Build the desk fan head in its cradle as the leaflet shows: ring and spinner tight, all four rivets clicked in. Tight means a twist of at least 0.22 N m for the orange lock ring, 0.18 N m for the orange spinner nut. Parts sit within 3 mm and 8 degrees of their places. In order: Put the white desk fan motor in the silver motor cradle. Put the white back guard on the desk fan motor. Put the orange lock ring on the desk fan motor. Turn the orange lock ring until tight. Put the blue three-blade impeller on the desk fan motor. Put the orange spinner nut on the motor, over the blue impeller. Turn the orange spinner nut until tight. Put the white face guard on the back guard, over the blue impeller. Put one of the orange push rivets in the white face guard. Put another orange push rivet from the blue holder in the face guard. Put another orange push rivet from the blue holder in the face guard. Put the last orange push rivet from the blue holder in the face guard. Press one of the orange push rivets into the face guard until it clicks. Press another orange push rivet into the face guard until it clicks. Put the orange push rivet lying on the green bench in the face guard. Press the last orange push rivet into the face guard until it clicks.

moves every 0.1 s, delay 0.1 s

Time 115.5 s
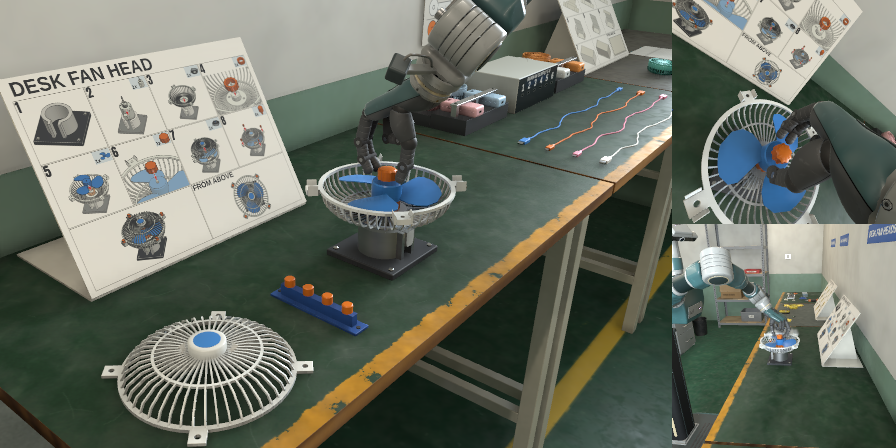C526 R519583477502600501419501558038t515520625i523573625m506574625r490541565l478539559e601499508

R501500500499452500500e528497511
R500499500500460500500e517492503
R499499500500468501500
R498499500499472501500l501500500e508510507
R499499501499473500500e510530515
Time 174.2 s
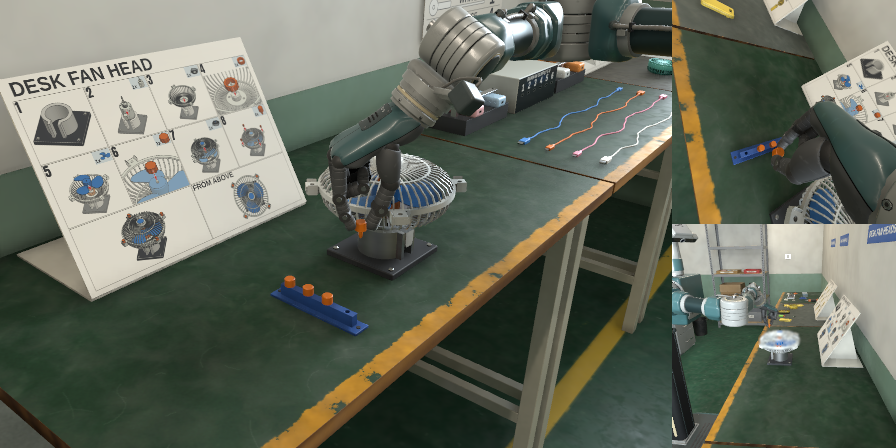C526 R511579438500600500400500491002t516535624i516558626m507545563r490543556l478542551e589534508

R528495534
R520502523
R510504511
hold
hold
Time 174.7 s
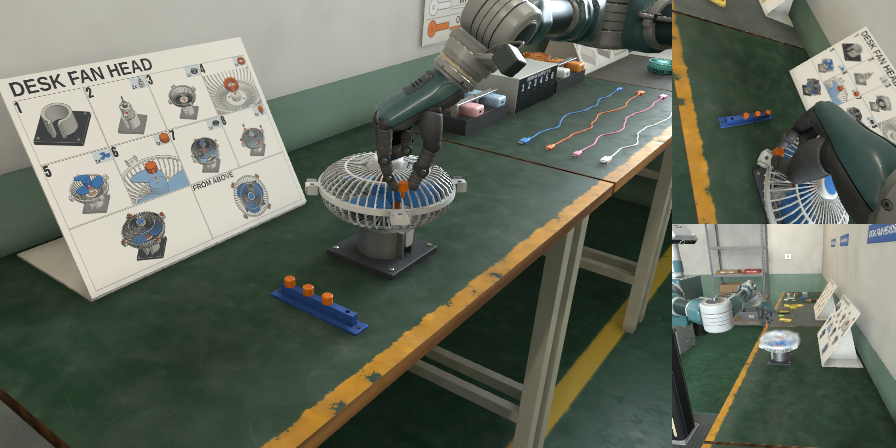C526 R522577451500600500400500491002t516535624i516558626m507545563r490543556l478542551e602534515

hold
hold
R500504499
R500509500
R500510500
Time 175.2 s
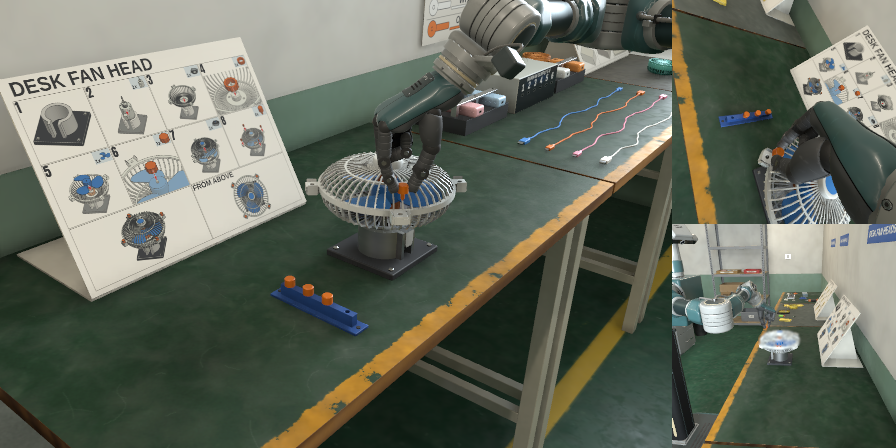C526 R522580451501600500400501491002t516535624i516558626m507545563r490543556l478542551e602535515

R500509499e502502500
R500508498
R500508498
R500509499
R500505499
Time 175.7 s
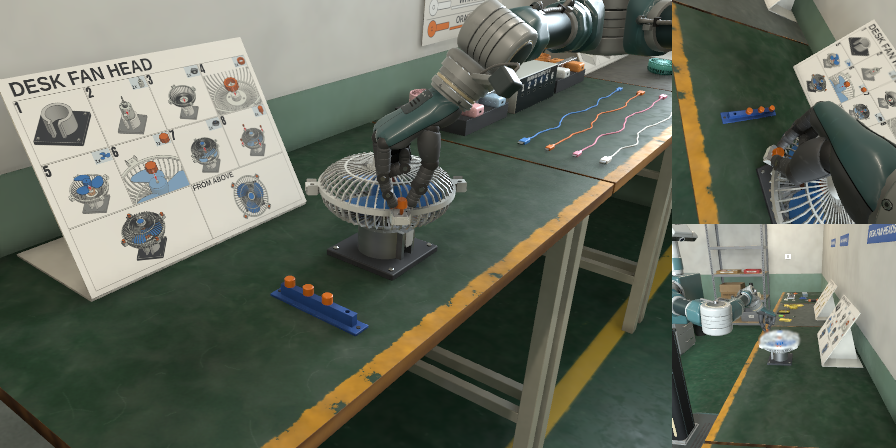C526 R522584451501600500400501491002t516535624i516558626m507545563r490543556l478542551e602537515

R501503499
hold
hold
hold
Rt501507498i501493498
Rt500501500i500499500
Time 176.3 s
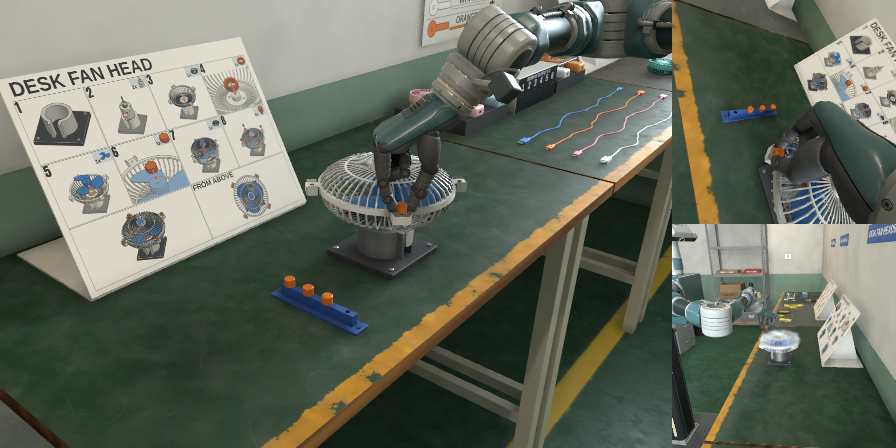C526 R522585451501600500400501491002t516535624i516559626m507545563r490543556l478542551e603538515

Rt500499500i500501500
Rt500498500i500501500
Rt500498500i500502500
Rt500498500i499503500
Rt500493500i499508500m500498503r500498504l501498502
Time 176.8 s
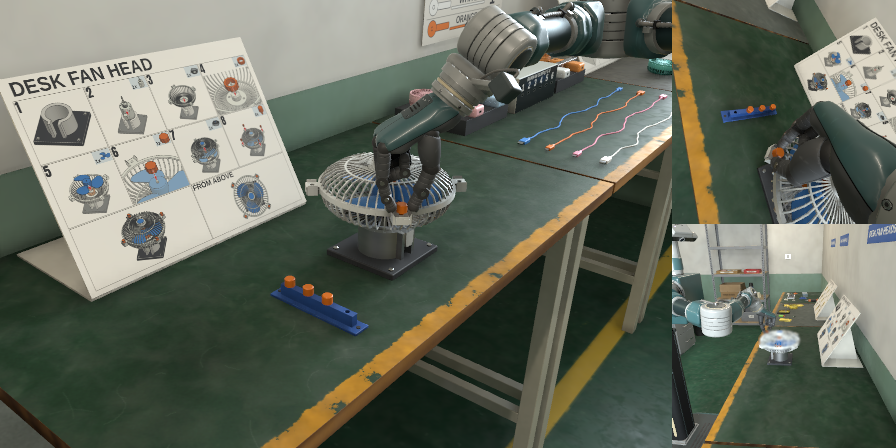C526 R522585451501600500400501491006t515532625i515561626m507545563r490543556l478542551e603538515

Rt500494500m500499504r500499503l501497503
Rm500499507r500498506l500499505
Rr500500504l500499504
Ri500500499m500500502r500500504
R498494496m500500502r500500502l500500502
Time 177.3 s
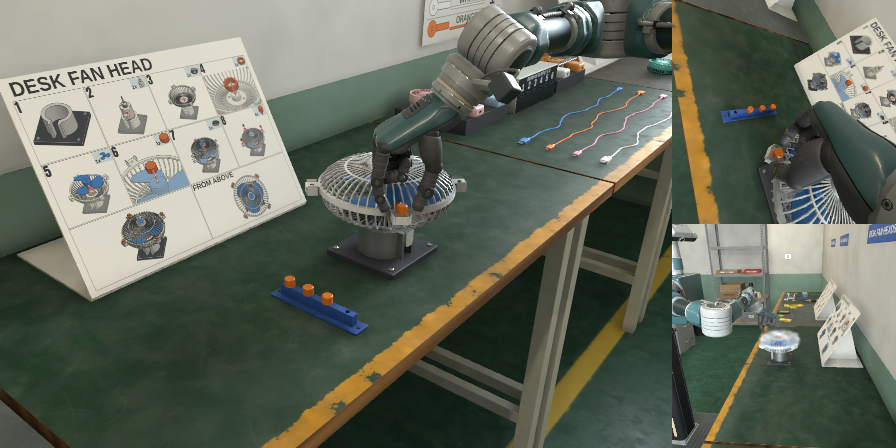C526 R522585451501600500400501491015t515526625i515568625m507544570r490541563l478539557e603538515

R496483492500499501500r500500502l501500502
R492473489501492501500m499500502r500500502
R489467487501482500500m499500502l500500502
R485471487500472500500m500500502r500499501
R483484486500464500500m500500502
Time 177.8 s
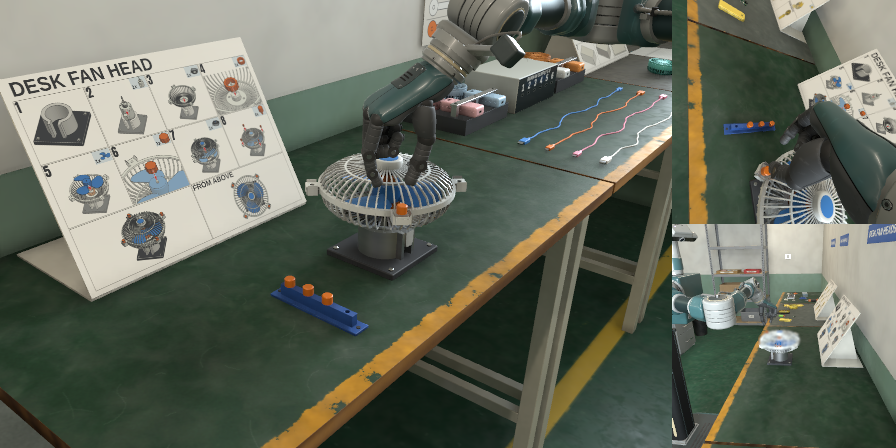C526 R516571446500600501408500460015t515526625i515569625m506543573r490541566l478539560e598531513

R481496486500460500500
R480503486500459500500l501500500
R480506487500459500500
R481509486500459500500
R482515486501459501500
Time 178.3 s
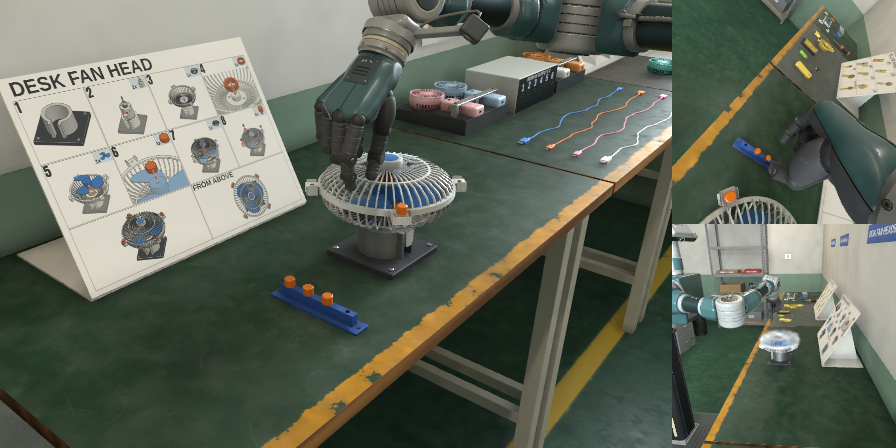C526 R505574439500600500462500408015t515526625i515569625m506543574r490540566l479539560e583537503

R482524486501459501500
R484536488500465500500
R488548491500475500500
R494549495501485501500e488520479
R498539498501493501500e495516488
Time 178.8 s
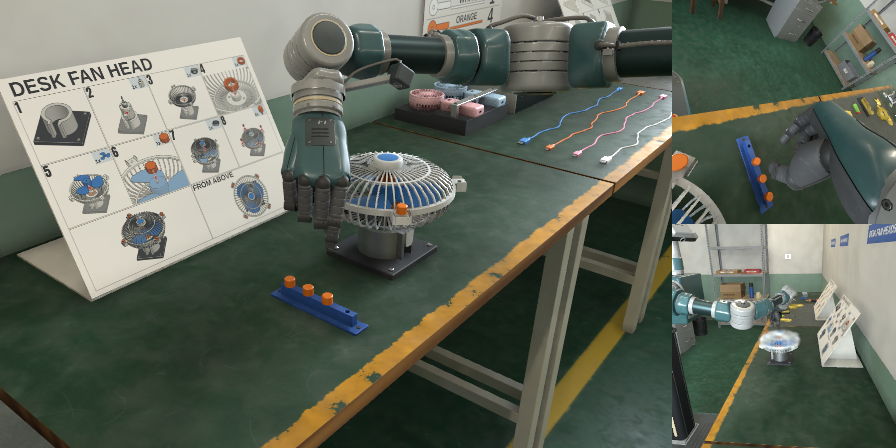C526 R499593435500600500508500400015t515526625i515569625m506543574r490540566l479539560e569548486

R500523500e498511494
R500510500e500504498
hold
hold
hold
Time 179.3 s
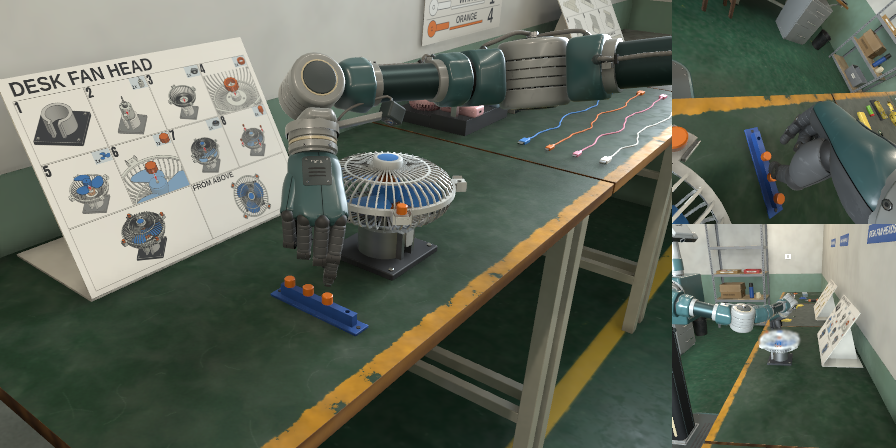C526 R498600435500600500510500400015t515526625i515569625m506543574r490540566l479539560e569550485

hold
R501509498e499500499
R502519498e499500499
R501522499
R501519499
R501512499
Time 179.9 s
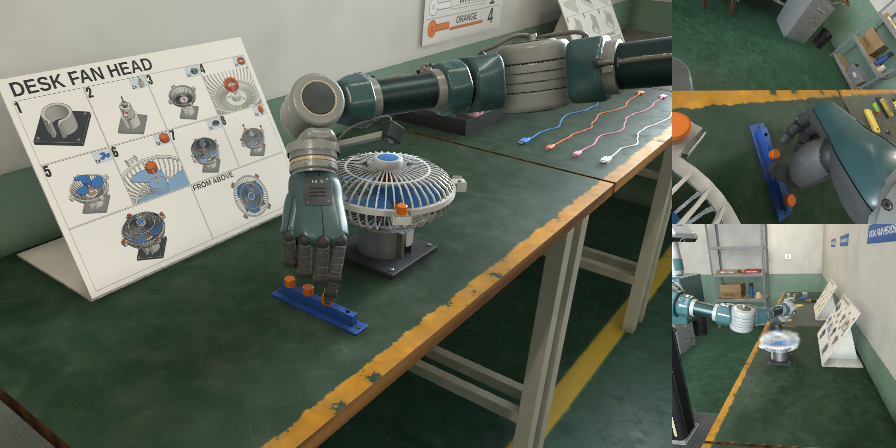C526 R499609435500600500510500400015t515526625i515569625m506543574r490540566l479539560e569552484

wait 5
R501499499
hold
hold
hold
R500500499t500505500i500496500
hold
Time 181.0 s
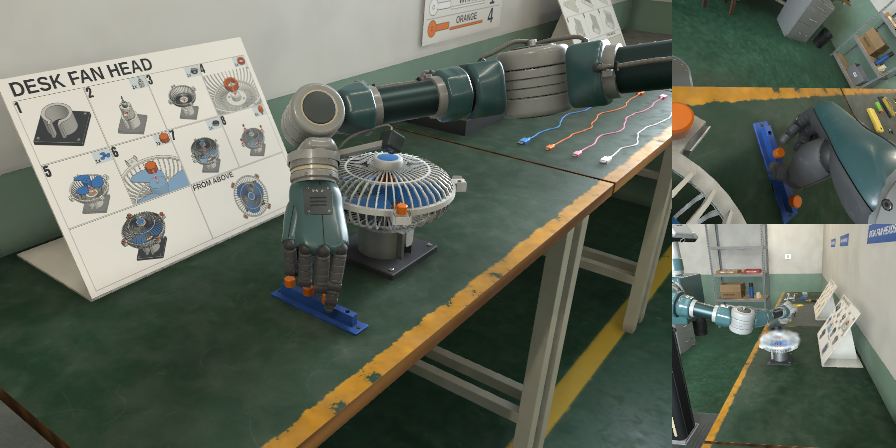C526 R499609435500600500510500400011t515528625i515567625m506543574r490540566l479539560e569553484

Rt500505500i500496500
Rt500505500i500496500
Rt500505500i500496500
Rt500505500i501495500
Rt500505500i501495500
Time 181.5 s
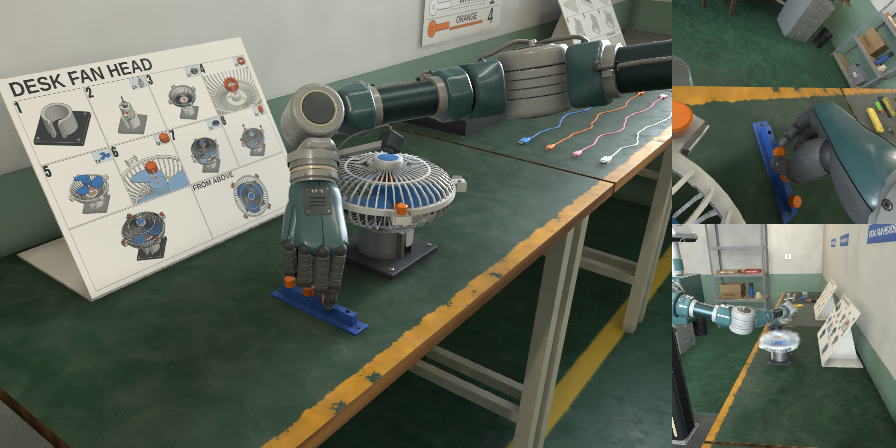C526 R499609435500600500510500400003t515535625i515562625m506543574r490540566l479539560e569553484

Rt500500499i500497500
Rt500506498i500495498m500500499l500500499
Rt501511496i501490496m500500497r500500497l500500498
Rt501516495i502487495l501500497
Rm500500497r500500497
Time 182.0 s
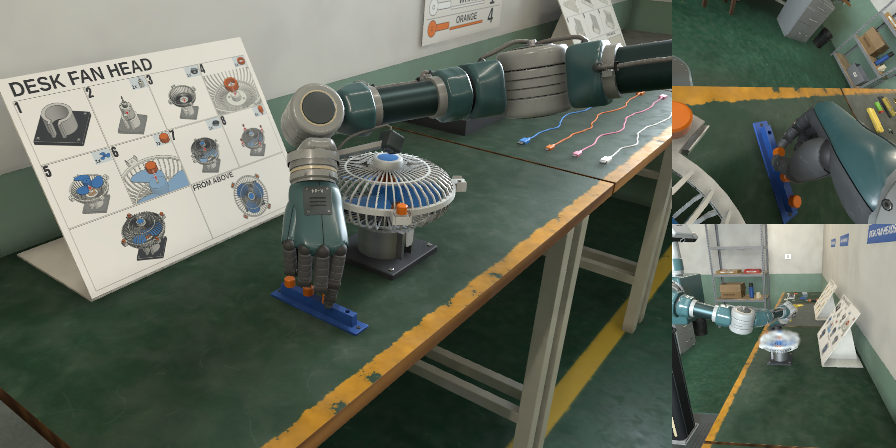C526 R499609435500600500510500400001t515536624i516559625m506544572r490540563l479539558e569553484

R500497499m500500497r500500497l501501497
R500485499500500499500t502514495m500500497r500500497
R501469499m500500497r500500497l500500498
R503453501m500500497r500500497l500500498e500475509
R506443505e503470513
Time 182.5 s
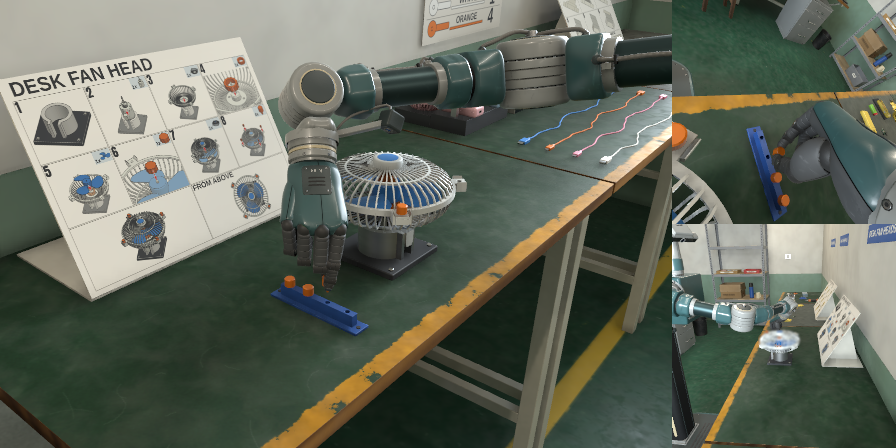C526 R499597435500600500510500400000t515536624i516560625m506544567r490540559l479539554e569546486

R512440512m500500497r500501498l500501498e509471518
R520445519e516476523
R531459529m500500497e526483531
R539475537m500501498r499501499l500501499e536492536
R544487543e543499537
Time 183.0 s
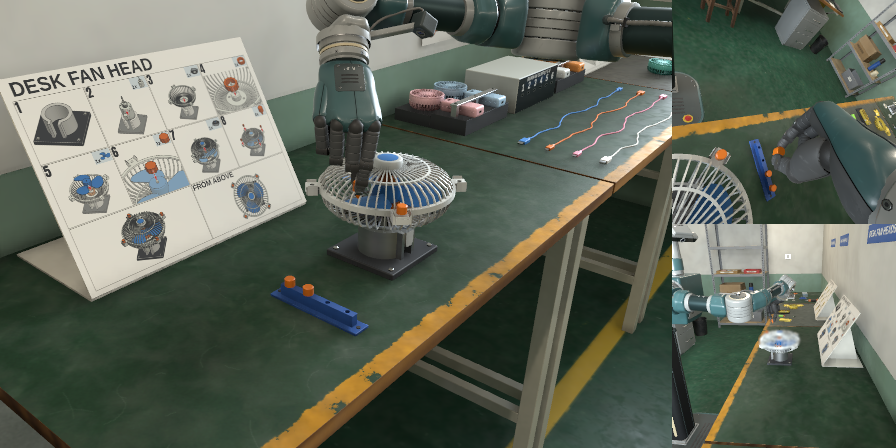C526 R514571450500600500510500400001t515537624i516560625m506545563r490542557l478541552e580535501

R545493544e546501534
R545498544r500501499l500501499e547501530
R545500544e549503526
R544504543e550504522
R542509540
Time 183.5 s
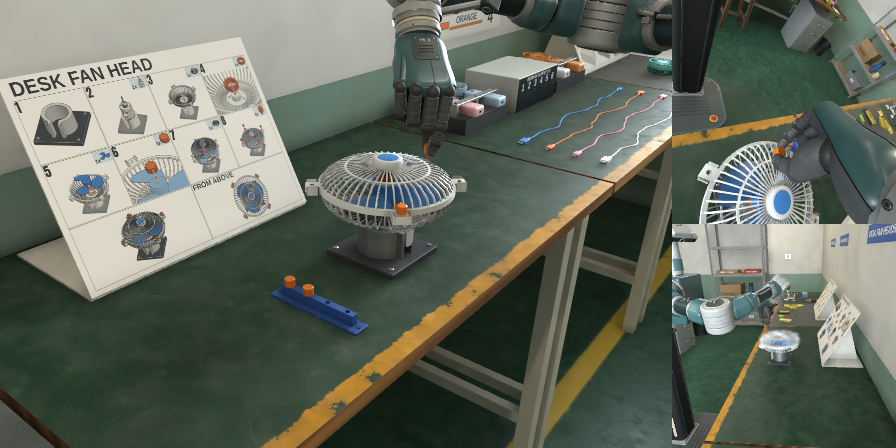C526 R537570472500600500510500400001t515537624i516560625m506545563r490542556l478542551e607536517

R530517528
R517521516
R507515506
hold
R500500498
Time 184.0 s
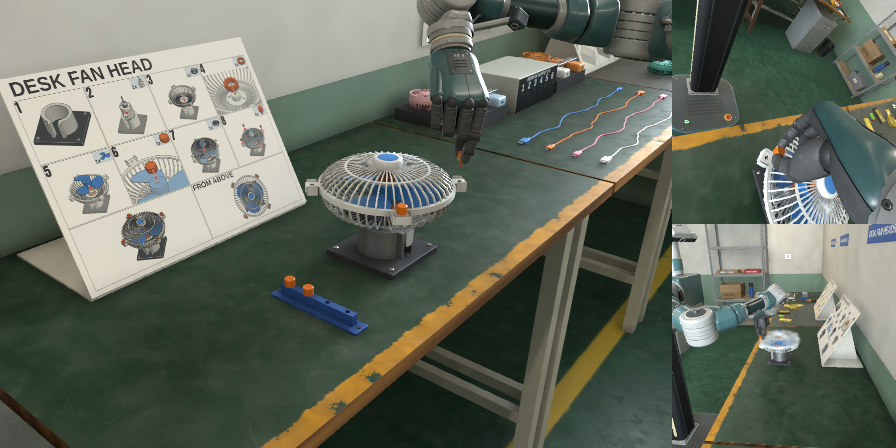C526 R546577481501600500510500400001t515537624i516560625m506545563r490542556l478542551e617539519

hold
hold
hold
R500504500500499501500
R500508501
R501509501
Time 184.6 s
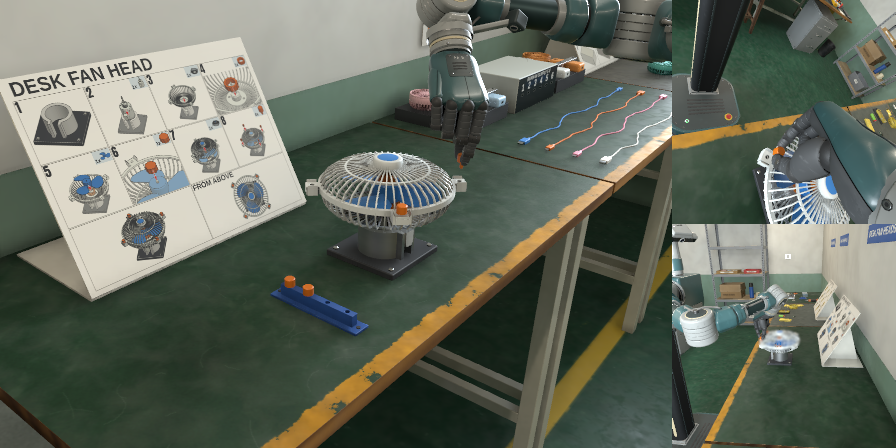C526 R546579481500600500511500401001t515537624i516560625m506545563r490542556l478542551e618540519

R501508499
R500508498
R500508498
R500507499
R500505499
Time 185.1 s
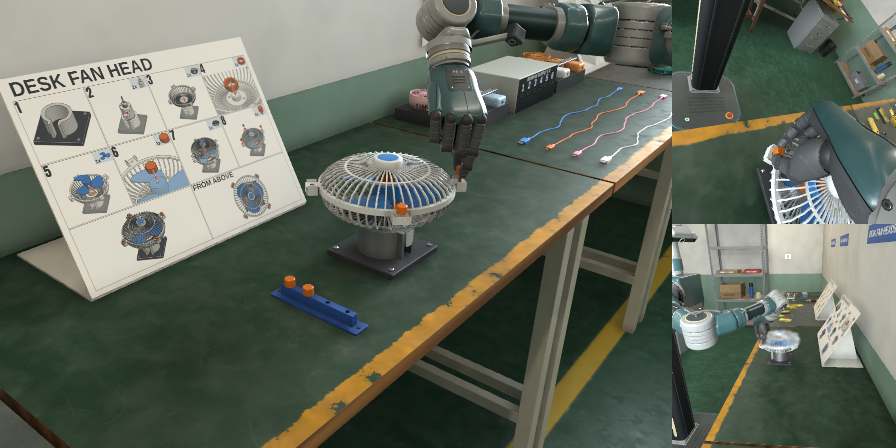C526 R546584481500600500511500401001t515537624i516560625m506545563r490542556l478542551e618542519

R500503499
hold
hold
hold
Rt501507498i501493498
Rt500499500i500499500
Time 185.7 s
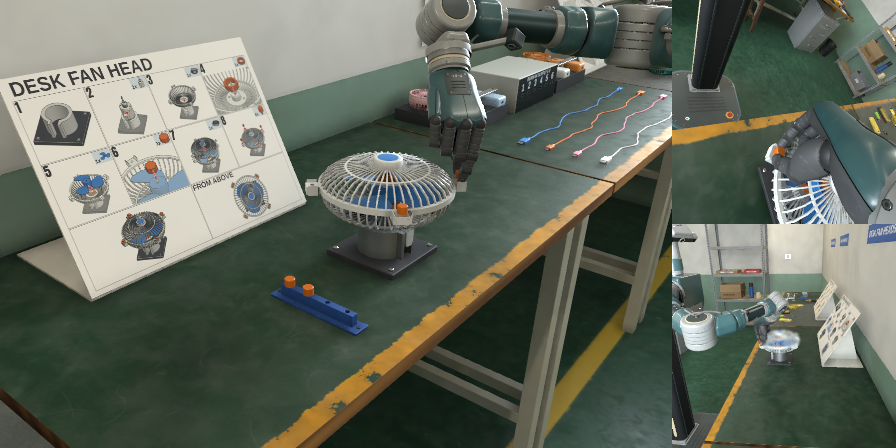C526 R546585481500600500511500401001t515536624i516560625m506545563r490542556l478542551e618543519

Ri500501500
Rt500499500i500502500
Rt500499500i500502500
Rt500498500i500502500
Rt500492500i499506500m500498503r500500503l500498503
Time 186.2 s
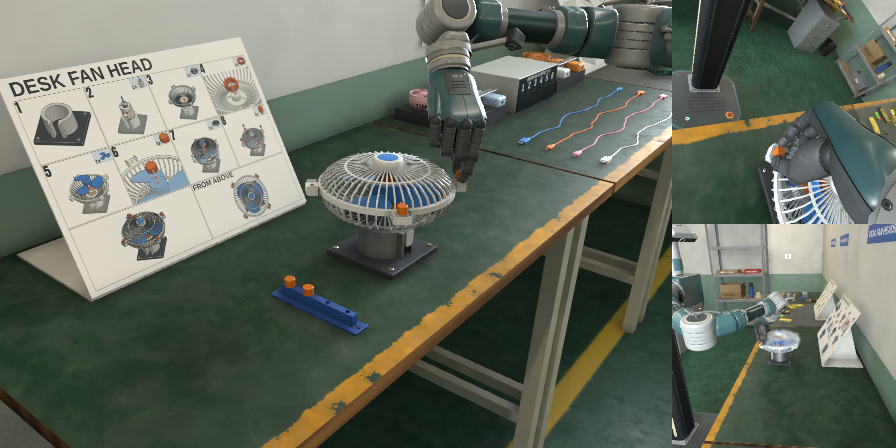C526 R546585481500600500511500401005t515534624i516563625m506545563r490542556l478542551e618543519

Ri499505500m500497505r500499504l500499503
Ri500503500m500499507r500498507l501498506
R499498498l501500503
R496488495501498500500t500499500m500500503r500500503l500500503
R490477490m500500502r500500502l500500502e485487498
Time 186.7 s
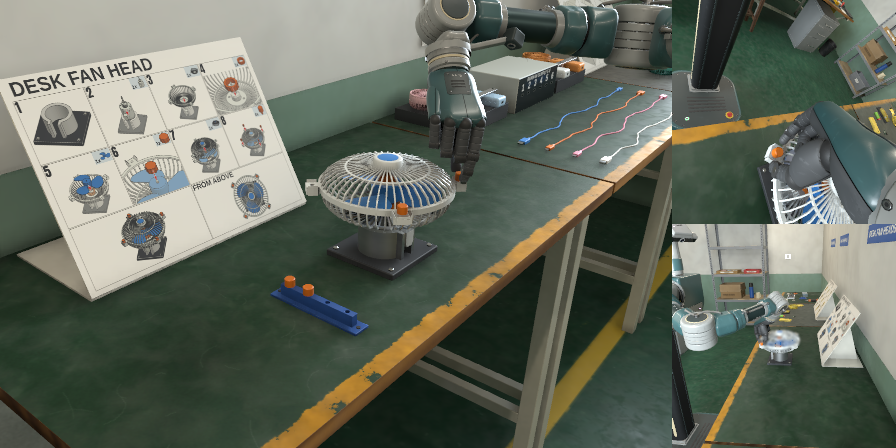C526 R545583481500600500512500401014t515527624i515568625m507543570r490541563l478540556e617542519

R481468483500498500500m500500502r500500502e474482495
R472466476m500500502r500500502
R463477468500500500500m500500502l500500501
R456492462m500501502r500500501
R452501460500501500500e452498474
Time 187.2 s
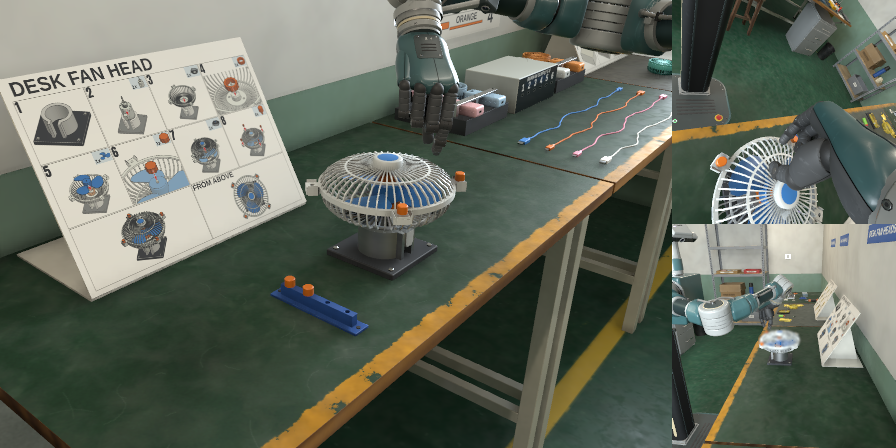C526 R525570465500600500513500401014t515526624i515568625m507543574r490541566l478540559e597536512

R452504460l501499501e453497470
R453507460501501500500e453498465
R453510460500502501500e456500462
R456518463
R461529467
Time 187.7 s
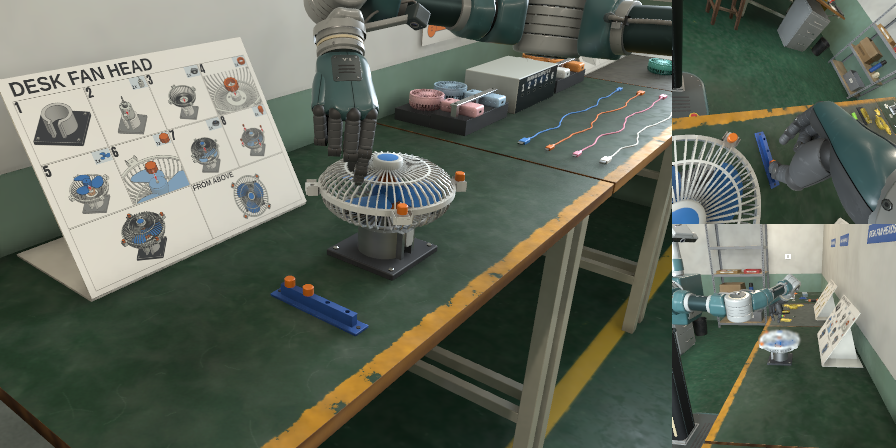C526 R500577445501600500511500401014t515526624i515568625m507543574r490540566l479539560e572535493

R471543475e475510467
R482551484e484513476
R491545494501501501500
R497535498
R500519500
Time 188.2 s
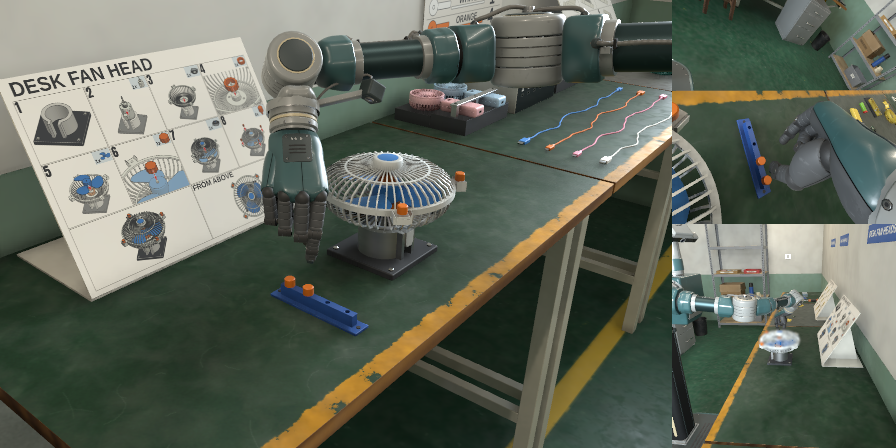C526 R492597439501600500510500401014t515526624i515568625m507543574r490540566l479539560e564543481

hold
hold
hold
R501505500
R501512500
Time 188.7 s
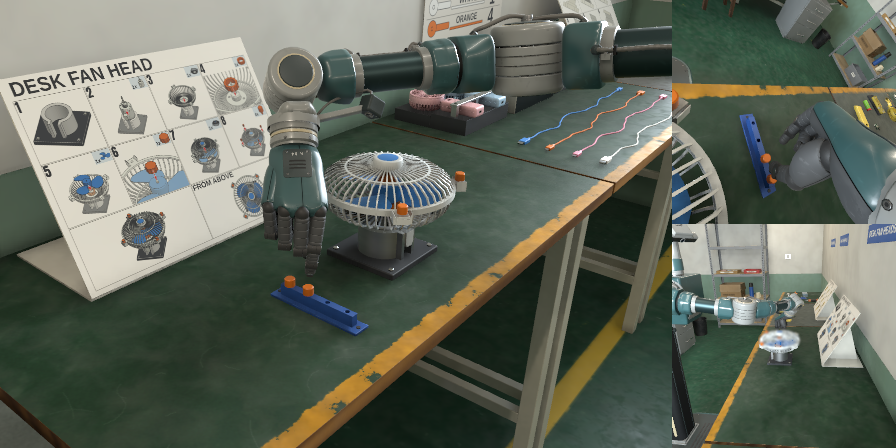C526 R493600440500600501510500401014t515526624i515568625m507543574r490540566l479539560e565545481

R500517500
R500518500499500500500
R501516499
R501512499
R501506499
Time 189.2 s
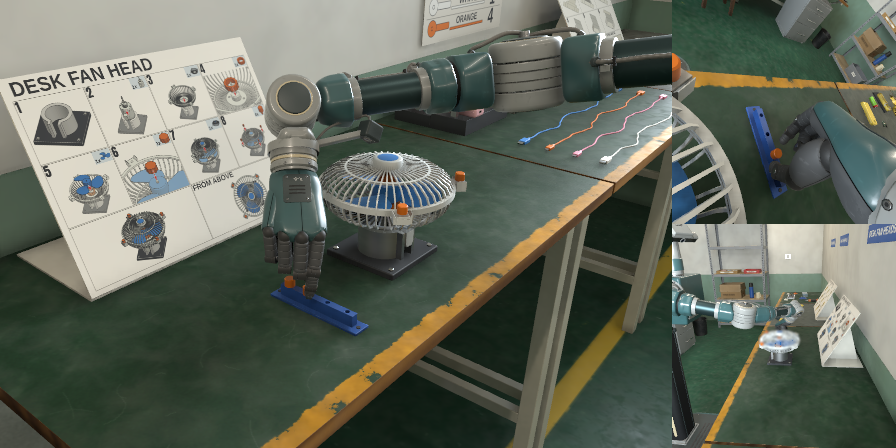C526 R492608440500600499510499401014t515526624i515568625m507543574r490540566l479539560e565549479

hold
R501500500
hold
Rt500503500i500497500
Rt500505500i500495500
Ri500495500
Rt500504500i500495500
